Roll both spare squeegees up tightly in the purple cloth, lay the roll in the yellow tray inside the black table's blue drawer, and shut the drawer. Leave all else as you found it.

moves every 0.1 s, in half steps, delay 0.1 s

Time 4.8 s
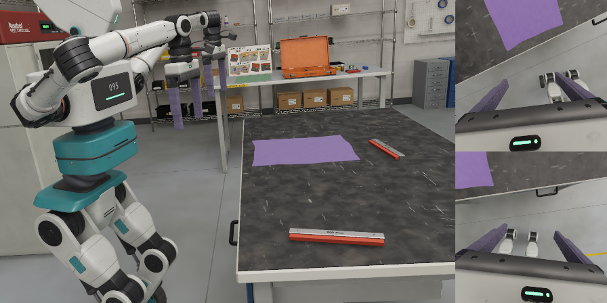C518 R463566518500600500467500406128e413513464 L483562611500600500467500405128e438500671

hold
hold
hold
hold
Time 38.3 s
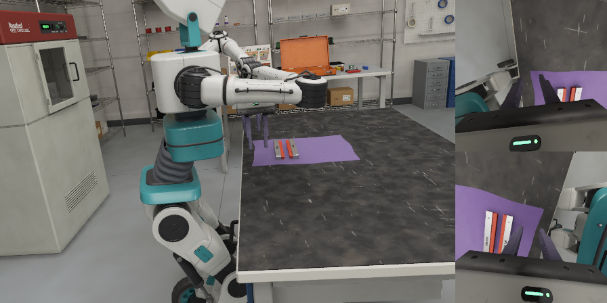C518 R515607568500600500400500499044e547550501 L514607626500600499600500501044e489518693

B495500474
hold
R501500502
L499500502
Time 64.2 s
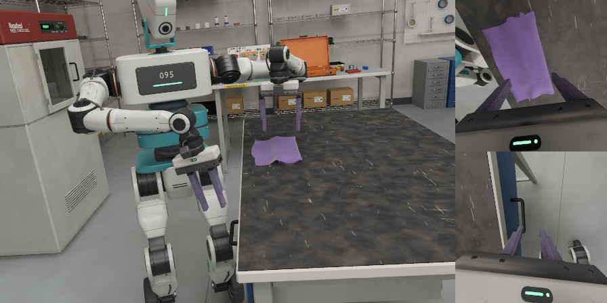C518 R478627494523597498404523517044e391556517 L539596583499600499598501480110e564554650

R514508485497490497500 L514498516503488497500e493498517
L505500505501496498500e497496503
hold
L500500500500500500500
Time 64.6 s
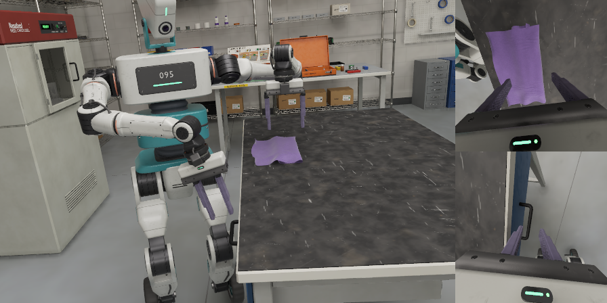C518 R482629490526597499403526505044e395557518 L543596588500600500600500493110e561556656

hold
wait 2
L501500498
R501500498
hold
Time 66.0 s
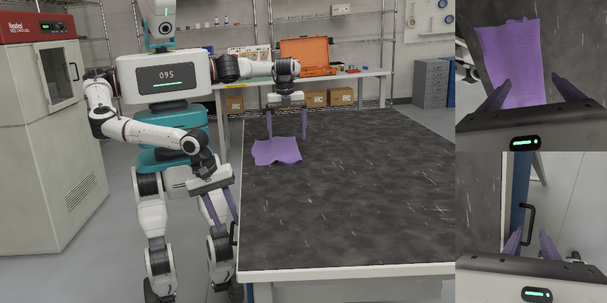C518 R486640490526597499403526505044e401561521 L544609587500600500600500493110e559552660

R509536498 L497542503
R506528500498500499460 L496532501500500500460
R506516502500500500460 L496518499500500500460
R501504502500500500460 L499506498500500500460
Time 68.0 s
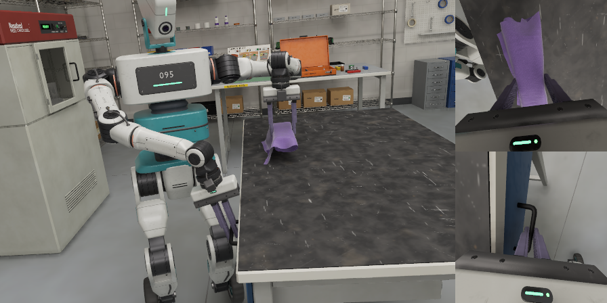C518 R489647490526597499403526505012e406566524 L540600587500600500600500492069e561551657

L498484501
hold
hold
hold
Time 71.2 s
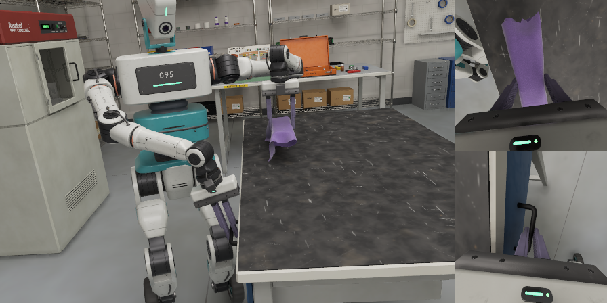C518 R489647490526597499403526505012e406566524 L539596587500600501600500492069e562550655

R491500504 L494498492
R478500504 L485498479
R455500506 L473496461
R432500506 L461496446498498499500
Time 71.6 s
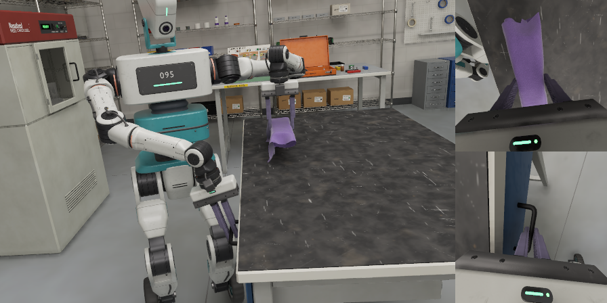C518 R488647490527596498404527505012e403566523 L538596585500600501600500493069e564549652

R421500507 L449496430
R417500506 L443496416
R415500506 L440496411
R415500507 L438496410
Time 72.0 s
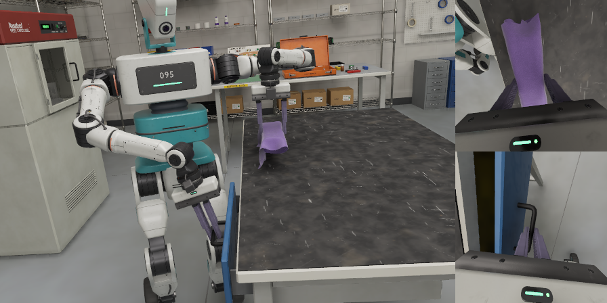C518 R474647491527596498404527505012e387566519 L528596570500600501600500493069e570539630

R415500506 L438496410
R415500506 L438496410498498501500
R413500505 L440496411e467472389
R413500505 L440496409e459474395
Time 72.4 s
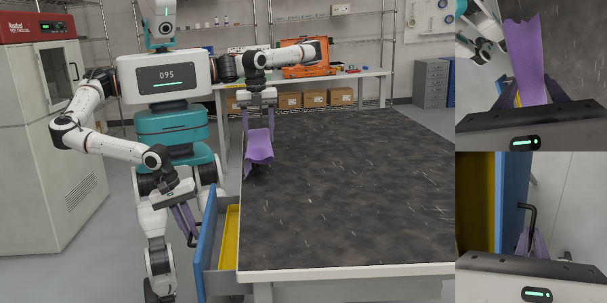C518 R457647492527596498404527505012e370565518 L514596550500600501600500494069e568531601

R413500505 L440496409e451478401
R415500506 L440498411
R415500506 L440500411496498499500
R415502506 L440502409
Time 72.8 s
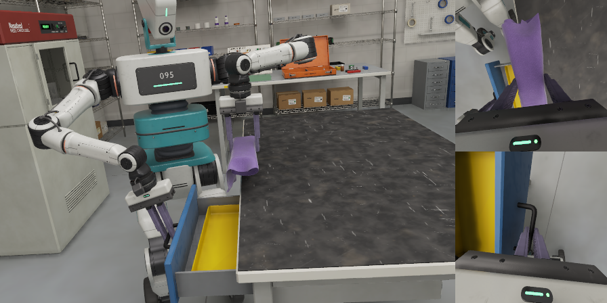C518 R441647493527596498404527505012e354564521 L501597530500600501600500494069e557526578

R413502505 L440506409
R413502505 L442510411
R413502505 L442510411
R415502506 L445510414
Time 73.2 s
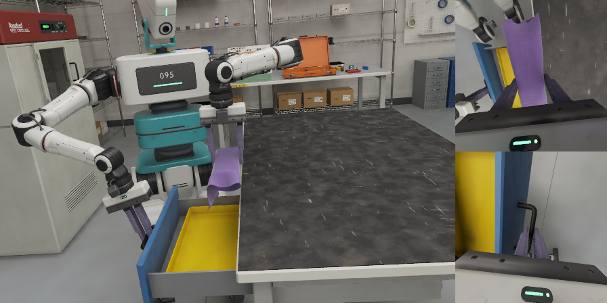C518 R424647494527596498404527505012e340562526 L487599510500600501600500495069e542527561

R428502505 L452510425
R443502503 L463508440
R460502501 L476504458
R473502501 L488500476
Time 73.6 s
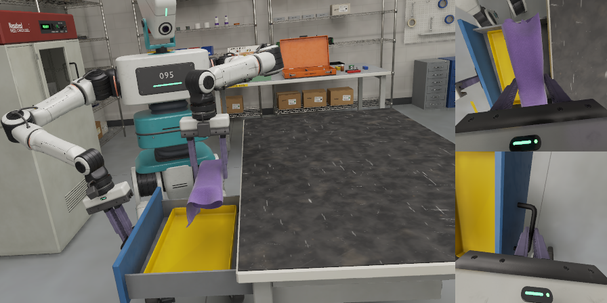C518 R411647494527596498404527505012e331560532 L476602493500600500600500495069e525530550

R483502501 L497496489
hold
hold
hold
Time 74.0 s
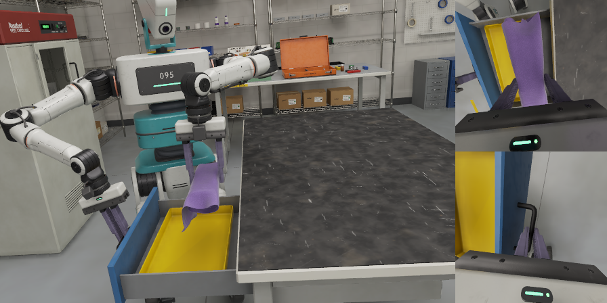C518 R409647494527596498404527505012e329560533 L474603490500600500600500495069e522531548

hold
hold
L498514501
L494534500
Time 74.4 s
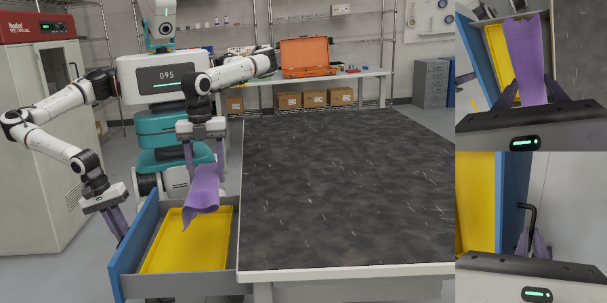C518 R409647494527596498404527505012e329560533 L474603490500600499600500495069e522531548

L487558503
L483574501500502500500
L481584503
L481584503500500500500
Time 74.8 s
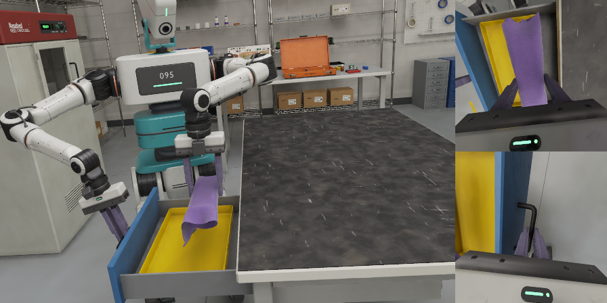C518 R409647494527596498404527505012e329560533 L472615490500600500600500495069e520537547

L481578503
L477572502
L468562502
L460552503
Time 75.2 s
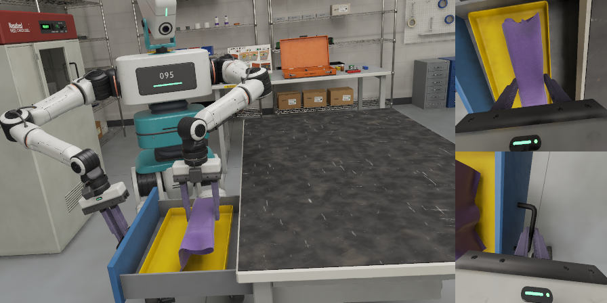C518 R409647494527596498404527505012e329560533 L467634491500600500600500495069e515547545

L453542504
L449536503
L451532503
L460530503
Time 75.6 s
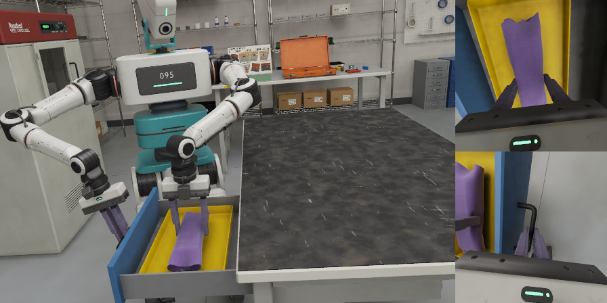C518 R409647494527596498404527505012e329560533 L458645491500600500600500495069e505554544

L479530500
L494530500500500500521
L499520502
L500514506
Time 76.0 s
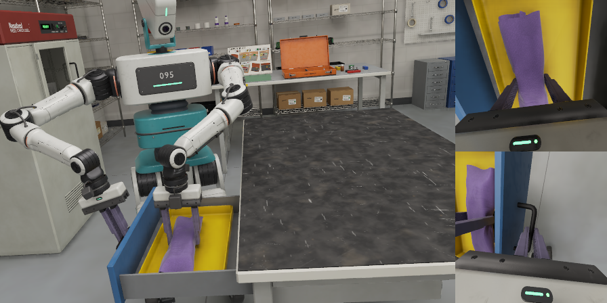C518 R409647494527596498404527505012e329560533 L452651491500600500600500495069e499559544

hold
hold
hold
hold
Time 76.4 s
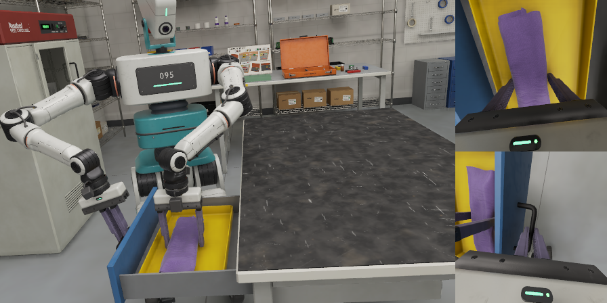C518 R409647494527596498404527505012e329560533 L452653492500600500600500495090e499560545

hold
L500480500
L500458500
L500430500e517452492
L500406500
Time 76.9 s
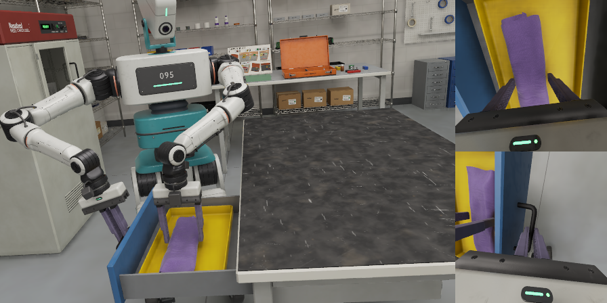C518 R409647494527596498404527505012e329560533 L452648492500600500600500495090e501557544

L500394500
R492502500 L501392502
R502502501 L515394513
R516502500 L533404524
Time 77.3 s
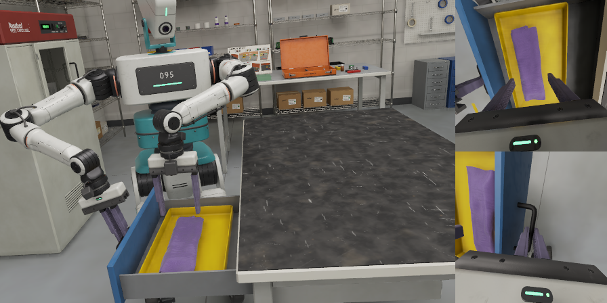C518 R409647494527596499404527505012e329560533 L453623492500600499600500495090e505543543

R544502498 L561428542
R576502496 L585452559
R597500496e569510461 L597468569
R607500495e580510460 L601474572
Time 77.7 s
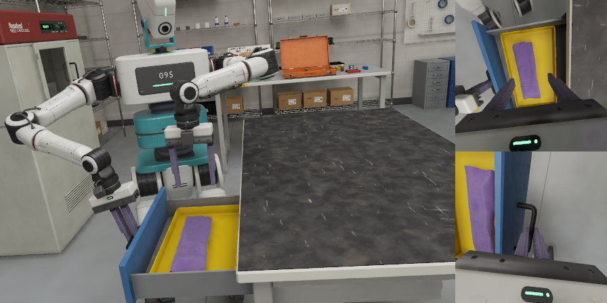C518 R418647494525597499403525505012e336561529 L467608503500600499600500495090e523532548

R611500496e584514465 L601478572
R612500494e587516472 L601478570
R612500494e589512477 L601478570
R612500494 L601478572
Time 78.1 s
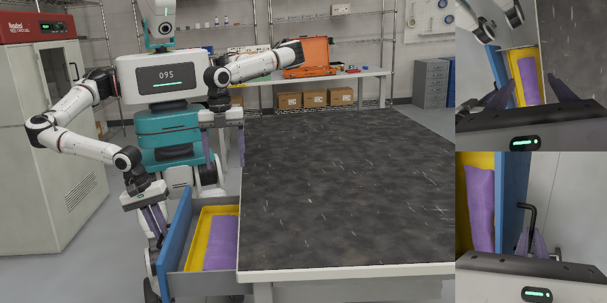C518 R438647493524597499403524505012e354563521 L487603517500600499600500495090e546528564

R612500494 L601478572
R611500496 L601478570
R611500496 L600478567
R609500495 L594480566
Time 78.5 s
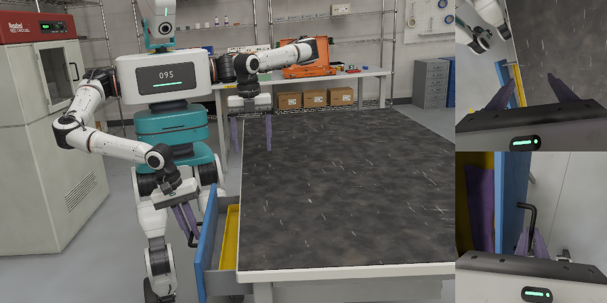C518 R463647492524597500403524505012e375565518 L511597534500600499600500495090e562529586

R601500495 L573484551
R588500496 L551490535
R573500498 L530494519
R559500498 L516498509
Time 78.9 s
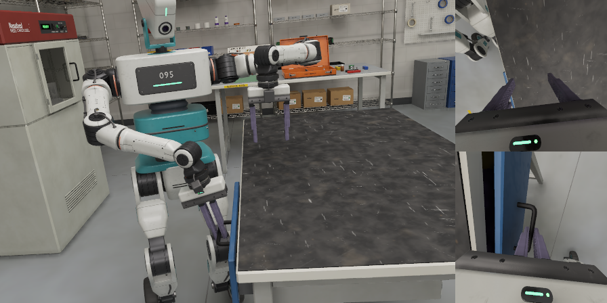C518 R481647491524597500403524505012e396566521 L525593545500600499600500495090e569532605

R548500499
R542500499
R529500500
hold
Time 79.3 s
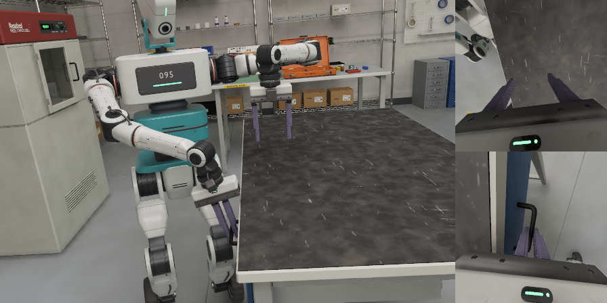C518 R488647490524597500403524505012e408565525 L526593545500600500600500495090e569532607

hold
hold
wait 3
L504502499
hold
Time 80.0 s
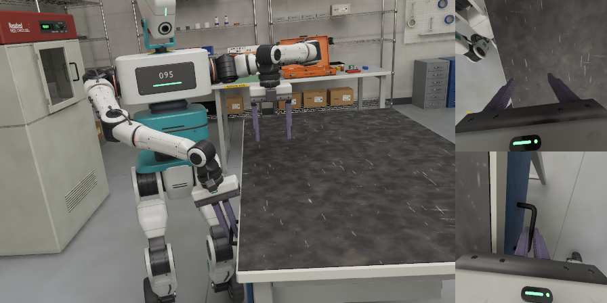C518 R488647490524597499403524505012e408565525 L526593545500600500600500495090e569532606

hold
hold
R515500500497500495532
R513500499
R510500501499500496500
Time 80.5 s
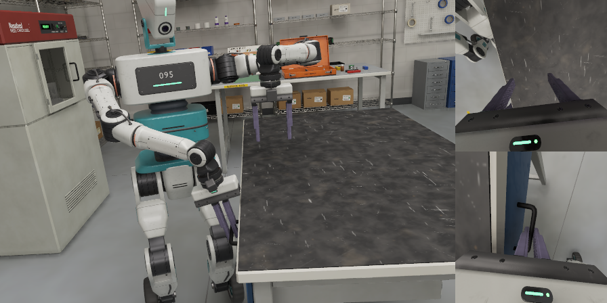C518 R489647490524597499403524505012e407565525 L527593545500600500600500495090e569532607

R508496500
R502476501
R486452498
R471432498
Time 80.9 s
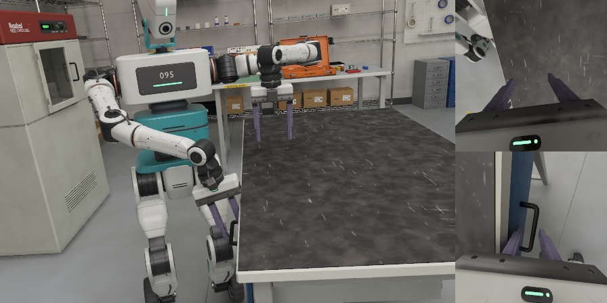C518 R489645491526597499403526505044e406565524 L527593545500600500600500495090e570532607

R458422501
R443424503
R432432504
R443452503
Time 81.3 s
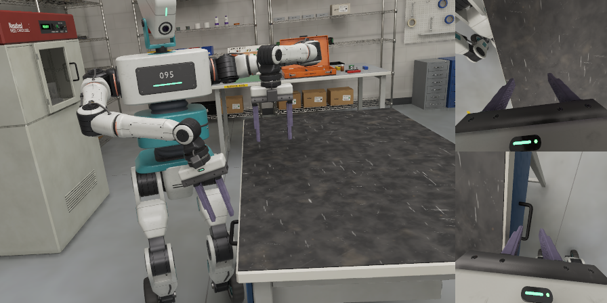C518 R480629491526596498404526505044e392557517 L527593545500600500600500495090e569532607

R464470502
R485486502
R496496499
hold
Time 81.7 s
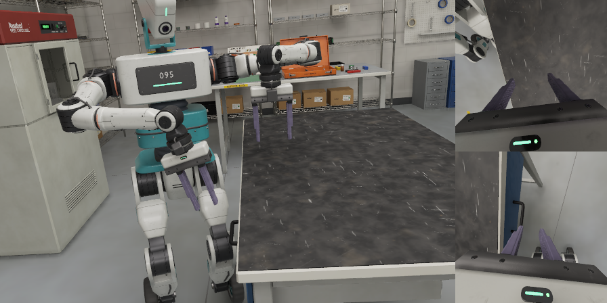C518 R472621491526596498404526505044e382553515 L527593545500600500600500495090e569532607

hold
hold
hold
hold
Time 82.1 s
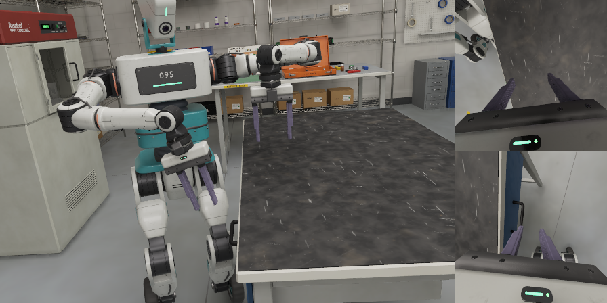C518 R472621491526597499404526505044e383553515 L527593545500600500600500495090e569532607

hold
hold
hold
hold
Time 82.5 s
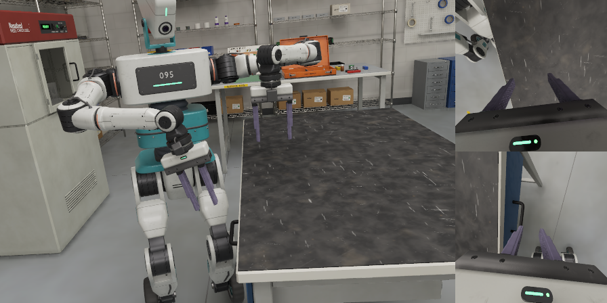C518 R472621491526597499404526505044e383553515 L527593545500600500600500495090e569532607

done
